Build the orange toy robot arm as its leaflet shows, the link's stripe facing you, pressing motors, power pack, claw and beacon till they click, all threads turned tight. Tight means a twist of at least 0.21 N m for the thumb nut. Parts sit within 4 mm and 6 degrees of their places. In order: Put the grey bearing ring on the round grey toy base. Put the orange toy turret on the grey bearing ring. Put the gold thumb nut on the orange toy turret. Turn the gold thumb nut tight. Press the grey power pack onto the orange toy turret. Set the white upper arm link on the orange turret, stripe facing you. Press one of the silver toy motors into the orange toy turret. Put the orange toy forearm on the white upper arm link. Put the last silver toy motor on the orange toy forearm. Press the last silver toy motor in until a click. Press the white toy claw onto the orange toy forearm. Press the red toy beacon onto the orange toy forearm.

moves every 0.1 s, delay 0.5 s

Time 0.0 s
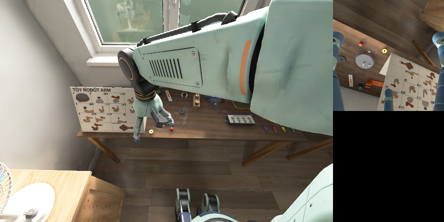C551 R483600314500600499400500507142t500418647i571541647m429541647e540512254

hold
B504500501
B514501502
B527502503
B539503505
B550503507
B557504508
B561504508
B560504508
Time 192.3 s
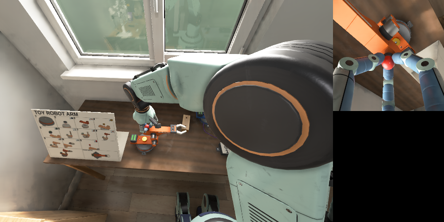C551 R474631329499600503403500474014t500484646i513508646m487507646e525523272

R501507499
R501504499
R501500499
R501498499
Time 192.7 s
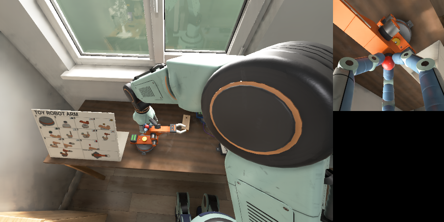C551 R473632329499600503403499474014t500485646i513508646m487508646e524524273

R501496500
hold
hold
hold
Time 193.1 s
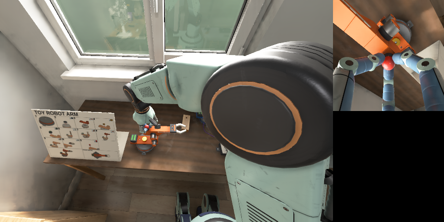C551 R474632329499600503403500474014t500485645i513508646m487508646e524524272

R500500500t500510495i487493493m513492493
R500502500t500501500i499500500m501500500
R500502500t500498500i502501500m498501500
Rt500496500i503502500m497502500
Rt500493499i505503499m493503499
R500501500t500493500i506503500m493504500
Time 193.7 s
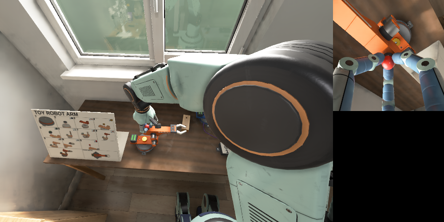C551 R474631329499600503403500474014t500484646i513508646m487507646e525523272

Rt500497500i504502500m496503500
Rt500499501
R500498500
R500490499
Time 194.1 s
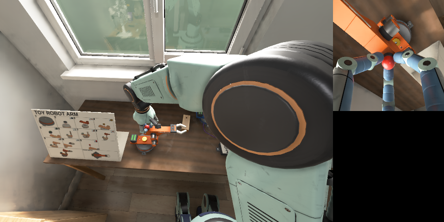C551 R474632329499600503403500474019t500482646i515509647m485509647e525523272

R500480499
R500470496
R500463493t500494500i506503500m494503500
R500463487t500489500i510506500m490505500
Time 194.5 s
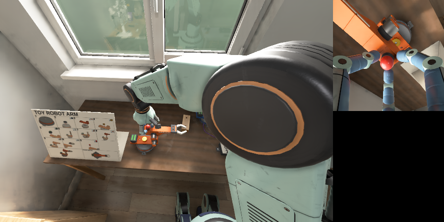C551 R474632329499600503403500474032t500476646i520512646m479512646e524524272

R499465483
R499474485
R499483489
R500492494
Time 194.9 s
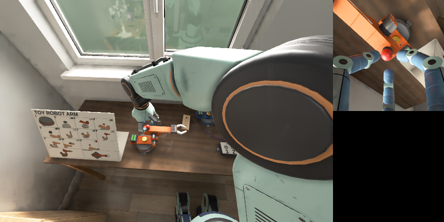C551 R474624328499600503403500474032t500476647i521512646m479512646e527521269

hold
R500500500
hold
hold
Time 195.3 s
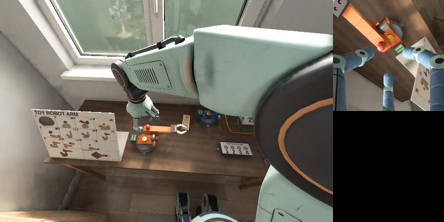C551 R473610323499600503403500474052t500466647i529517646m471517647e531516262

hold
hold
hold
hold
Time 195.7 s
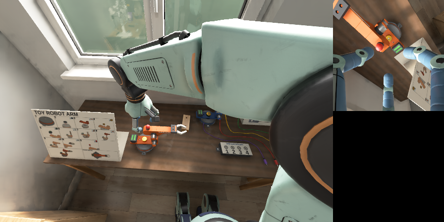C551 R474607321499600503403500474054t500465647i530518646m470517647e532515260

hold
hold
hold
hold
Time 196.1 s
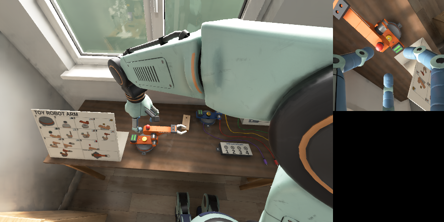C551 R474607321499600503403500474054t500465647i530518646m470517647e532515260

hold
hold
hold
hold
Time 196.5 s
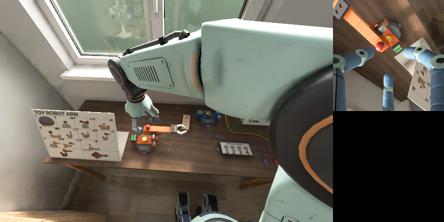C551 R474607321499600503403500474054t500465647i530518646m470517647e532515260

done
